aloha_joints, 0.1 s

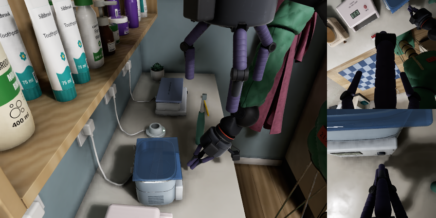R joints -8 28 83 52 -133 23 95, 560 -25 35, 57 7 -82, 52 -81 29, 2. L joints -7 20 2 92 -21 69 15, 533 206 441, 0 0 -100, 0 -100 0, 102. Torso joints 344. Camera 588 488 587, 10 -83 -55, -99 -11 -2
[-0.114, 0.355, 0.040, 1.600, -0.373, 1.211, 0.258, 1.00, -0.140, 0.487, 1.441, 0.902, -2.320, 0.406, 1.650, 0.02, 0.344]

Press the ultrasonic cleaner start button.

[-0.114, 0.355, 0.040, 1.600, -0.373, 1.211, 0.257, 1.00, -0.138, 0.540, 1.377, 0.886, -2.275, 0.388, 1.601, 0.00, 0.344]
